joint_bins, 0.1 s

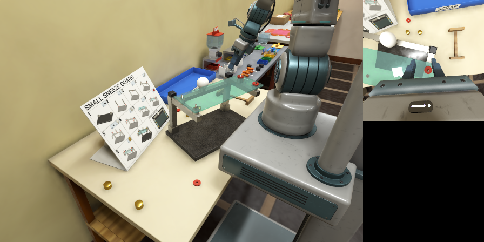R joints 66 12 20 135 27 22 -71, 363 -250 283, 34 -1 -94, 0 -100 1, 41. Torso joints 607. Base. Camera -33 638 630, 51 -65 -56, -80 -61 -2

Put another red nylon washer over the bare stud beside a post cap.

107 137 119 120 112 126 156 95 128 128 128 128
